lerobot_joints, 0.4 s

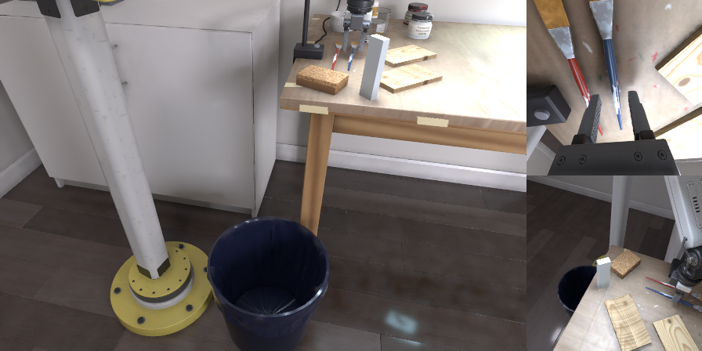R joints -61 84 45 0 52 -43, 406 525 786, 0 -1 -100, 97 23 -1, 34. Camera 658 -453 1109, -38 68 -63, 87 48 0
{"j1.pos": -60.6, "j2.pos": 83.5, "j3.pos": 45.2, "j4.pos": 0.0, "j5.pos": 51.7, "j6.pos": -42.7, "grip.pos": 50}

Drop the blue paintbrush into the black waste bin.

{"j1.pos": -61.2, "j2.pos": 90.1, "j3.pos": 35.7, "j4.pos": 0.1, "j5.pos": 54.4, "j6.pos": -42.1, "grip.pos": 50}
